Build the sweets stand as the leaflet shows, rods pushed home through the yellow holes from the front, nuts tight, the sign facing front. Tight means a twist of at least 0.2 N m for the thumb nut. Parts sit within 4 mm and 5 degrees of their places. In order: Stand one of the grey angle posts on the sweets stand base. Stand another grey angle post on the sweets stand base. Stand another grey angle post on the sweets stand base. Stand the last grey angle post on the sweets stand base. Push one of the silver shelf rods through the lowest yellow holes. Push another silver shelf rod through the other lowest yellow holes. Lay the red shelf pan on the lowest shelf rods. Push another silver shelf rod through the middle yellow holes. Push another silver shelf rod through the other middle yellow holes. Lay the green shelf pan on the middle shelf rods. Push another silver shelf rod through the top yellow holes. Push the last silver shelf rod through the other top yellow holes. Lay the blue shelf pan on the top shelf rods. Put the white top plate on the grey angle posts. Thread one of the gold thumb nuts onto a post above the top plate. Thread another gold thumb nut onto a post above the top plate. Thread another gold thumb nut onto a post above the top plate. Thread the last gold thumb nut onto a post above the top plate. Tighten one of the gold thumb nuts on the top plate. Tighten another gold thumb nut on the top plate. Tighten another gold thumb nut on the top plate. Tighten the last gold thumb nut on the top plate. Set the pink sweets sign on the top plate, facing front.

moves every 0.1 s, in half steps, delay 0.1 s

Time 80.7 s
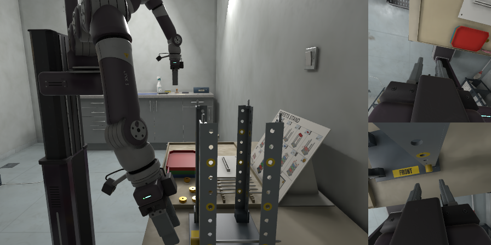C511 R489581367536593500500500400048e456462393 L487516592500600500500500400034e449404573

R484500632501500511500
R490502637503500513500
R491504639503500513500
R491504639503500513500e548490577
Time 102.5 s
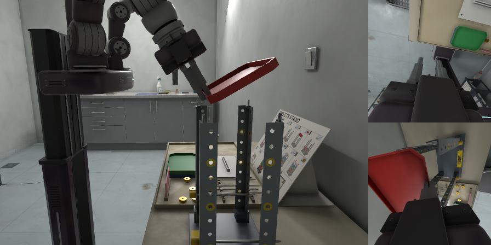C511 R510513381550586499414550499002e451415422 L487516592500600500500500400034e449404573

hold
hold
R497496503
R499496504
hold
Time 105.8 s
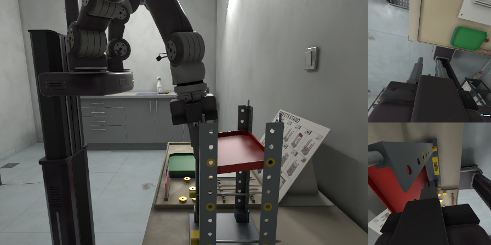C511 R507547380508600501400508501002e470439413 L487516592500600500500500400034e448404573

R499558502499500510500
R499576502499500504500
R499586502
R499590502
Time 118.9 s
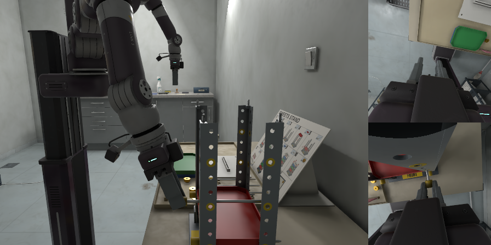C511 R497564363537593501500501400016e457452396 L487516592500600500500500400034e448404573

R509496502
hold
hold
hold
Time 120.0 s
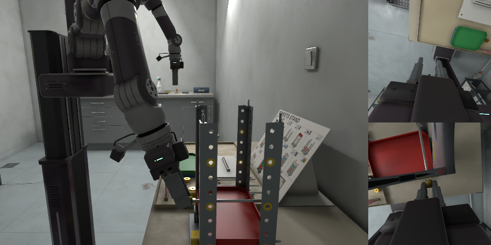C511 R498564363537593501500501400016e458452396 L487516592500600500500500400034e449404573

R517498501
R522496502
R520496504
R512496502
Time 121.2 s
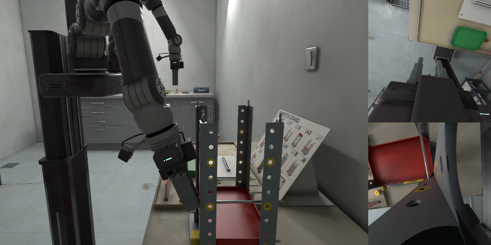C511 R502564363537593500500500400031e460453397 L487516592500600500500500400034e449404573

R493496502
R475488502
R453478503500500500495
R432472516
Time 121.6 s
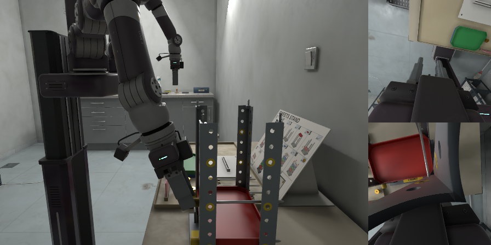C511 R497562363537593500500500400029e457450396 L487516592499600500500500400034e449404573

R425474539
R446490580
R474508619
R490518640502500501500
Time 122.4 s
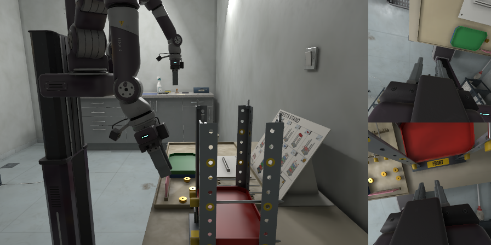C511 R487564407537593500500500400026e460442413 L487516592500600500500500400034e449404573

R499522639e555520575 Le502500501
R515532632
R535542623
R560556602
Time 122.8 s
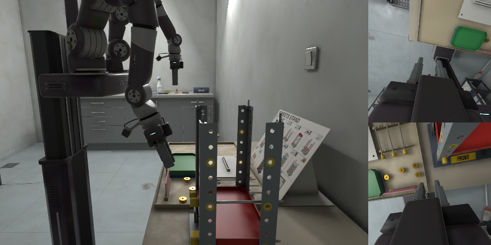C511 R490571434537593500500500400026e474448431 L487516592500600500500500400034e449404573

R583566582
R596572567
R595570558
R582560548
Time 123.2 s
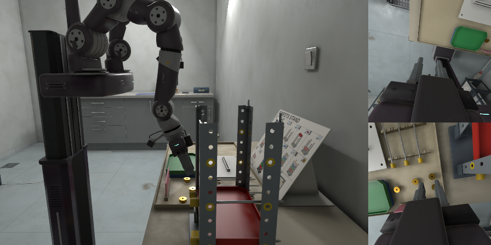C511 R508586448536593500500500400026e486463449 L487516592500600500500500400034e449404573

R563544537
R536522522
hold
hold
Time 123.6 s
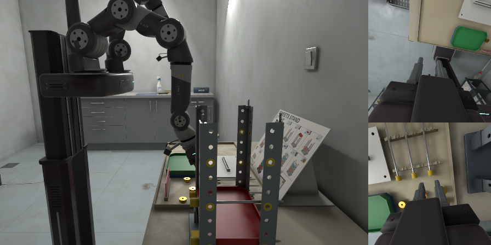C511 R517593453536593500500500400026e489469454 L487516592500600500500500400034e448404573

hold
R501500498
hold
R501502498
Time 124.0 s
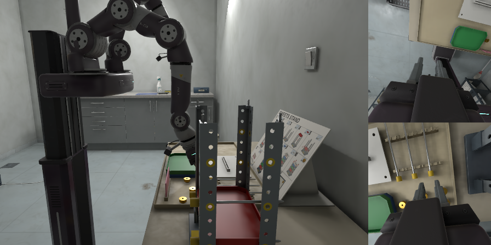C511 R517593453537593500500500400026e489470454 L487516592500600500500500400034e448404573

R508522496
R518544494
R521550494
R521544494
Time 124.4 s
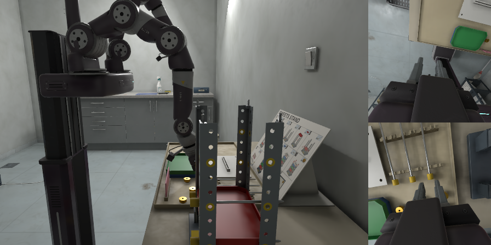C511 R520600452537593501500500400026e490478453 L487516592500600500500500400034e448404573

R514536496
R508526499
R503512500
R500502500
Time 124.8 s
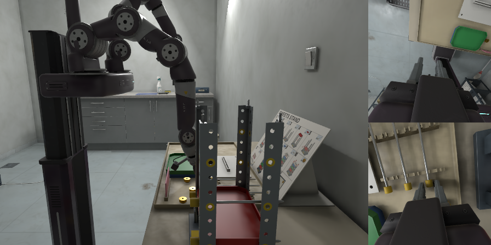C511 R523607452537593500500500400026e490484453 L487516592500600500500500400034e448404573

hold
R500498500500500500474
hold
hold
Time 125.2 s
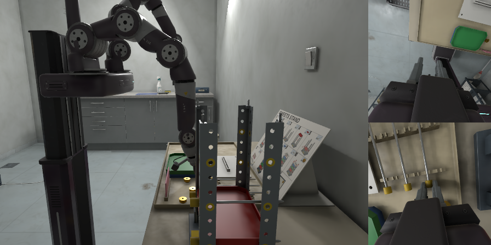C511 R523607452537593500500500400017e490484453 L487516592500600500500500400034e448404573

R497500500
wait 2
R493476499
R487450500
R480424499
R467414496
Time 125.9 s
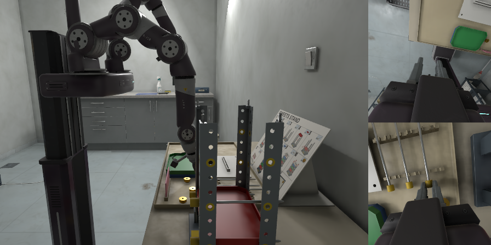C511 R521600452537593500500500400017e490475453 L487516592499600500500500400034e448404573

R446414486
R425422474
R407436464
R398446460
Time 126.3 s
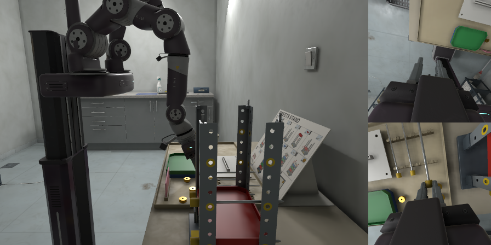C511 R509583448537593501500500400017e484458447 L487516592499600500500500400034e449404573

R392452457
R391452456
R391452456
R391452459
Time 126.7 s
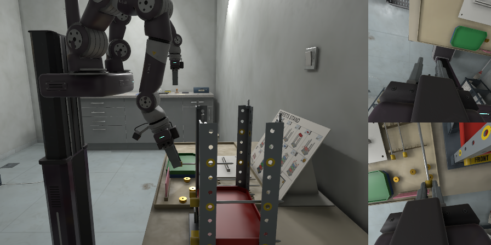C511 R487572440537593501501501400017e472449432 L487516592499600500500500400034e449404573

R391452459
R391452456
R392452452
R403456448
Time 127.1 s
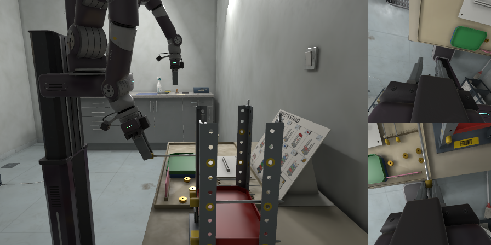C511 R465562432538593501501501400017e449440415 L487516592499600500500500400034e449404573

R439470442
R477486440
R499496457
R504498483499500502500
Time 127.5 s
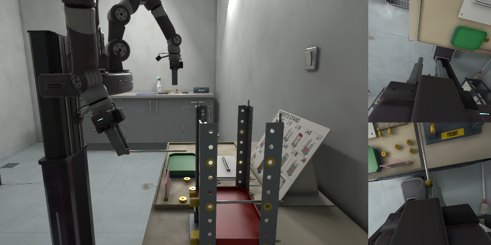C511 R454557420538593501500501400017e436434409 L487516592500600500500500400034e449404573

hold
hold
hold
hold
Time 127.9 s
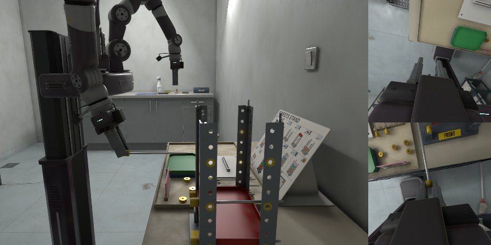C511 R455557419537593501501501400017e436434409 L487516592500600500500500400034e449404573

hold
hold
R500500500
R502500501
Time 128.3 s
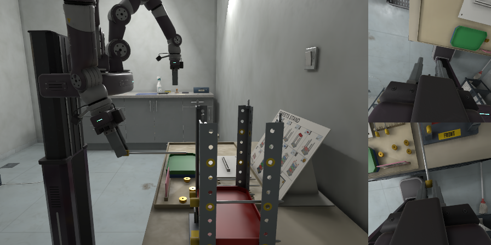C511 R455557419537593501500501400017e436434409 L487516592500600500500500400034e449404573

R502500501
hold
hold
R503516484
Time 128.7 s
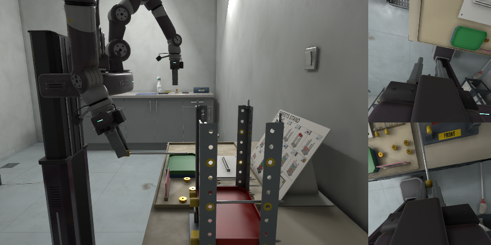C511 R455557419537593501501501400017e437434409 L487516592500600500500500400034e449404573

R508532468
R513532469
R515520476
R516510490
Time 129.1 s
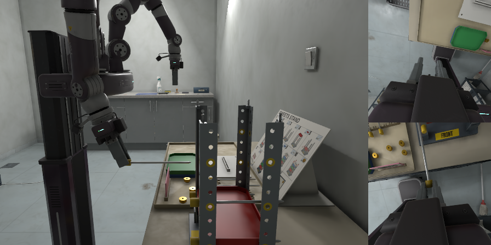C511 R458563413537593501501501400017e439440405 L487516592500600500500500400034e449404573

R518502500
R519498503
R517496501
R510498501
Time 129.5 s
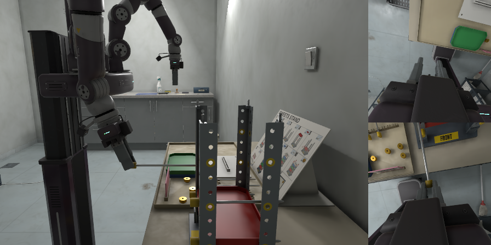C511 R462564413537593501500501400017e443441406 L487516592500600500500500400034e449404573

hold
R500498500
hold
hold
hold
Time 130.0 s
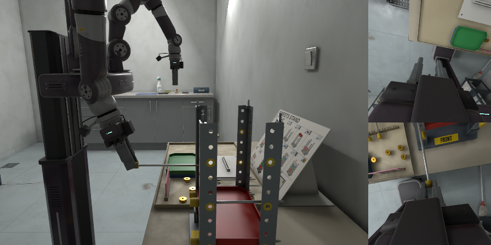C511 R462564413537593501501501400017e443441406 L487516592500600500500500400034e449404573

hold
hold
R496498502
hold
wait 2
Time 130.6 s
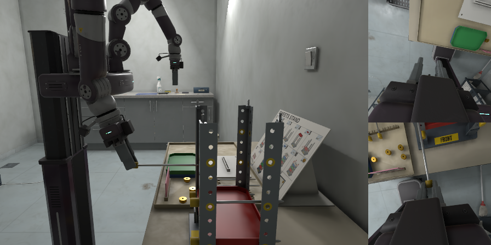C511 R462563413537593501501501400017e443441406 L487516592500600500500500400034e449404573

R530498502
R561500502
R582500501
R590500502
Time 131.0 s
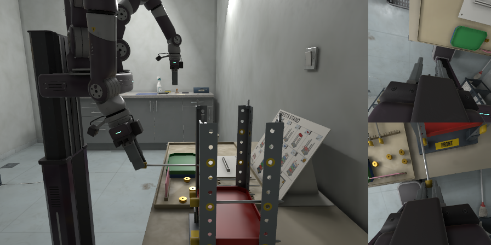C511 R473564413536593501500501400017e453440410 L487516592500600500500500400034e449404573

R591498503
R590498502500500497500
R574498502
R554498501
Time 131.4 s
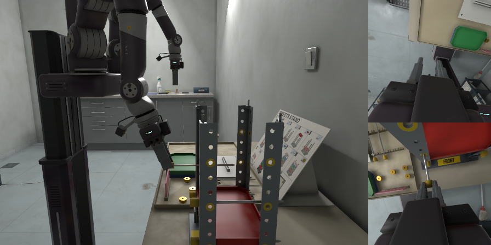C511 R491564413536593501500500400017e465441417 L487516592500600500500500400034e449404573

R536496501
R524496499
R517498501
R516498500
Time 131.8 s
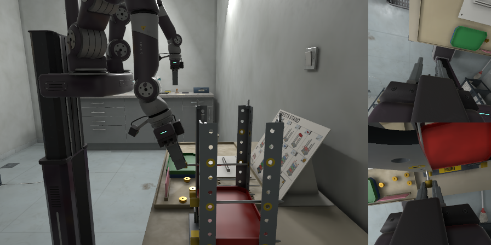C511 R497564413537593501500501400017e469441419 L487516592500600500500500400034e449404573

hold
R502498501
hold
hold
R507498501
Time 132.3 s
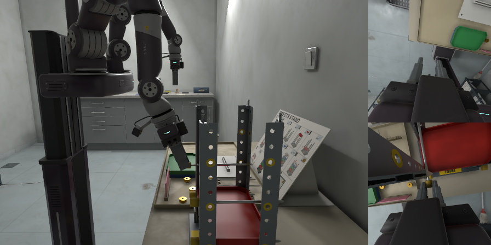C511 R499564413537593501500501400017e469442419 L487516592500600500500500400034e449404573

R517498501
R523498501
R520498501
R511496499
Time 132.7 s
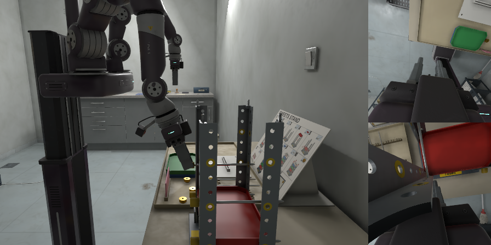C511 R502564413537593501500501400017e472442420 L487516592500600500500500400034e449404573

hold
R502498501
R502498501
hold
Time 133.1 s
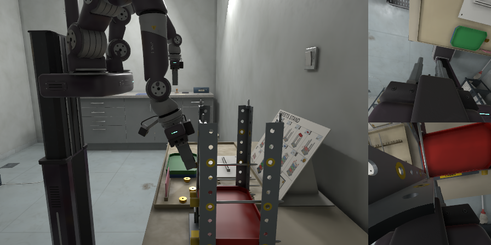C511 R503564412537593501500501400017e472442421 L487516592500600500500500400034e449404573

R497498500
R492498501501500498515
R492498501
hold
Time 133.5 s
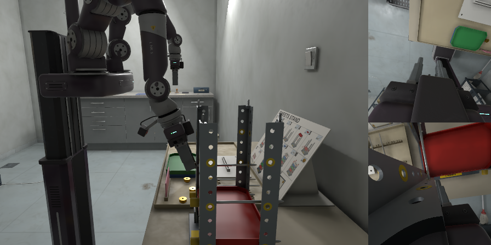C511 R502564413537593501500501400032e471442420 L487516592500600500500500400034e449404573

hold
R493498499
R476490501
R453480503499502502487
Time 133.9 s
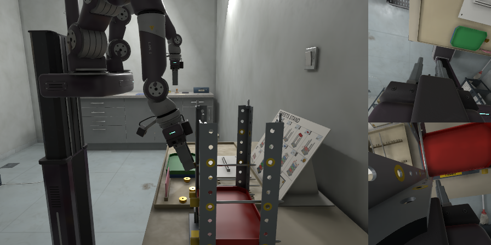C511 R500564412537593501500501400032e470441419 L487516592500600500500500400034e449404573

R431474511495506506500
R420476527491516511500
R434492567496530515500
R456510606504544517500
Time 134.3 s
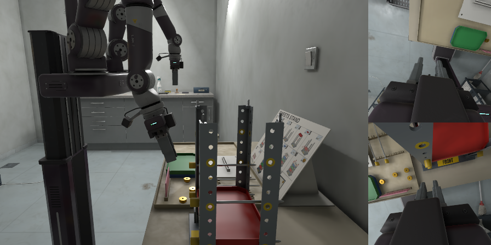C511 R486560419531595494488497401019e465435426 L487516592500600500500500400034e449404573

R470522626511550515500
R478526633515550510500
R482532634519552508500
R485534633525552508500
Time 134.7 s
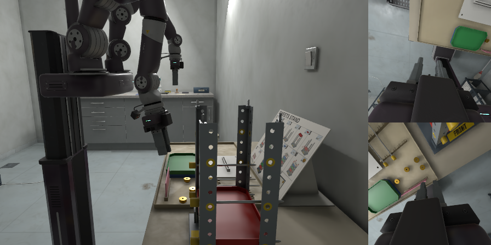C511 R482565446519598493453503412019e476439449 L487516592500600500500500400034e449404573

R485536633525552508500
R488536633522554508500
R488538633518556513500
R491538633514556514500
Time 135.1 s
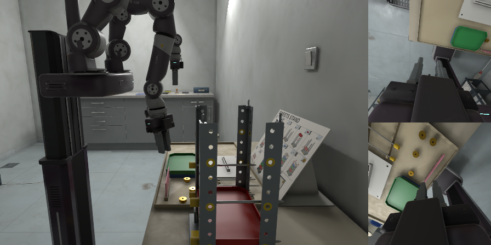C511 R480573473511599499422508438019e480447475 L487516592500600500500500400034e449404573

R491538630511556515500
R491538630508556512500
R490536624504556508500
R492534619502554507500
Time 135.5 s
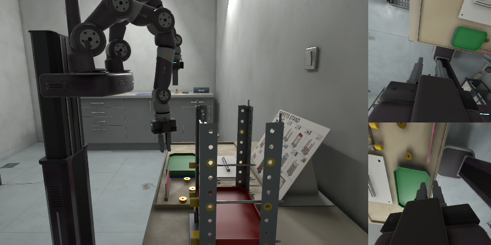C511 R478581500503600499403502475019e475454500 L487516592500600500500500400034e449404573

R495528600503544505500
R498520574502532504500
R501508543503518503500
hold
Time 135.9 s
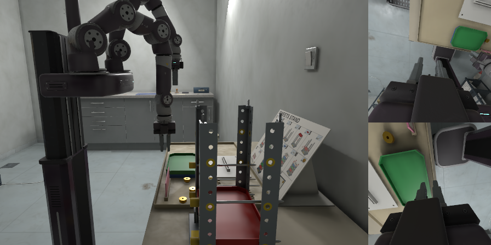C511 R477586515499600499400499500019e471459510 L487516593500600500500500400034e449404573

hold
hold
hold
R500500500
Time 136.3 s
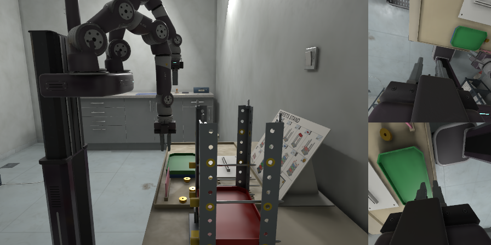C511 R477586516499600500400499500019e470459509 L487516592500600500500500400034e449404573

hold
hold
R497498497
hold
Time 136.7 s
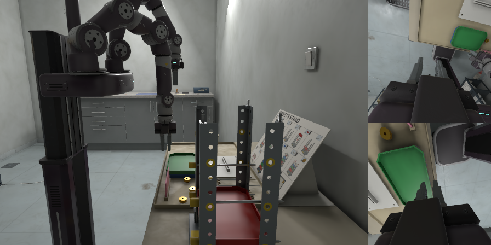C511 R478586516499600500400499500019e470460509 L487516592500600500500500400034e449404573

R498516496
R504548493
R505566491
R506564492
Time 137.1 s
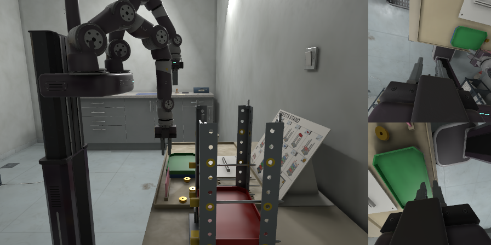C511 R478595515499600500400499500019e471468509 L487516592500600500500500400034e449404573

R504550495
R500538497
R498524499
hold
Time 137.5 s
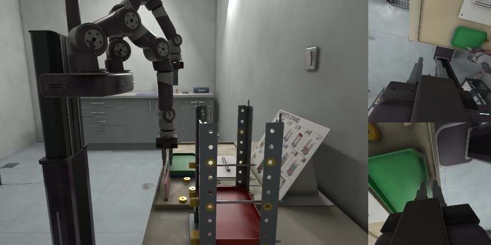C511 R479604515499600500400499500019e471477508 L487516592500600500500500400034e449404573

hold
hold
R498498499500500500482
hold
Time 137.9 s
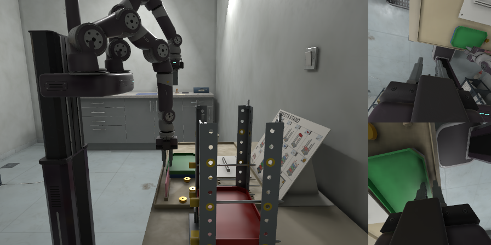C511 R479604515499600500400499500013e471477508 L487516592500600500500500400034e449404573

hold
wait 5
R498498496
hold
hold
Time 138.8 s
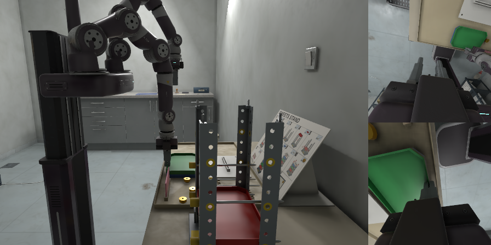C511 R479604514499600500400499500002e471477508 L487516592500600500500500400034e449404573

hold
R497474497
R497444497
R500412497
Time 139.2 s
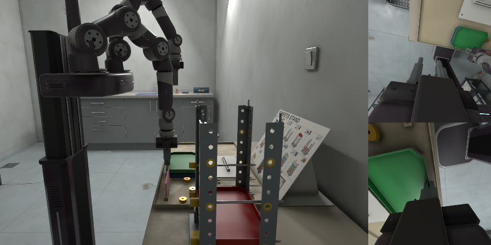C511 R479599514499600500400499500002e471472508 L487516592499600500500500400034e449404573

R499392492
R504382477
R509380461e501386462 Le500502500
R515384442e498390443 Le498502499
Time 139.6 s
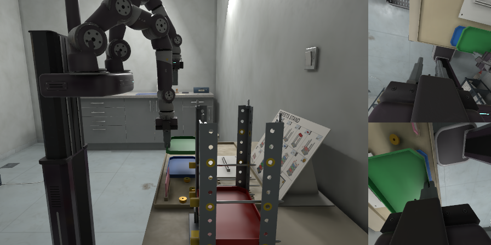C511 R480575511500600501400500500002e470448503 L487516593499600500500500400034e449404573

R518386432
R520388426
R520388423
R521390424497500503500
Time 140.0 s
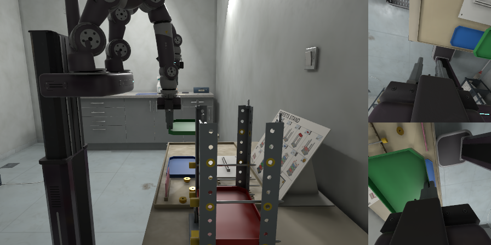C511 R484551496499600501400499500002e467427487 L487516592499600500500500400034e448404573

R521390424
R521388424
R521390421
R524396415497500497500
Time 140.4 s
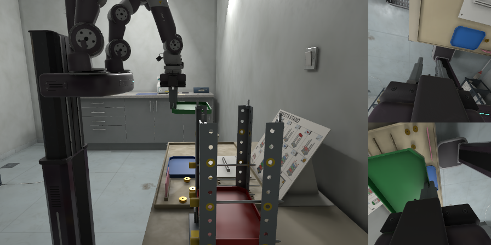C511 R489528481498600501400498500002e456410472 L487516592499600500500500400034e448404573

R528406407497500495500
R531424393496500492500
R533440382497500487500
R535458373498500483500
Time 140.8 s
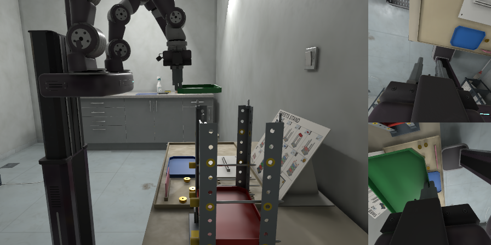C511 R495512460504600501400504500002e447403462 L487516592500600500500500400034e448404573

R535472368497500479500
R532484365495502478500
R527492364496502476500
R525500364496500476500
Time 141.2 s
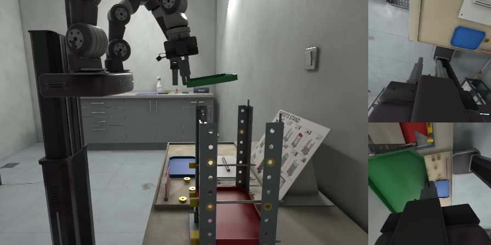C511 R502509433519598501402519500002e446403452 L487516592500600500500500400034e448404573

R522506365496500476500
R519512365498502475500
R517516364498502475500
R516516362496502473500
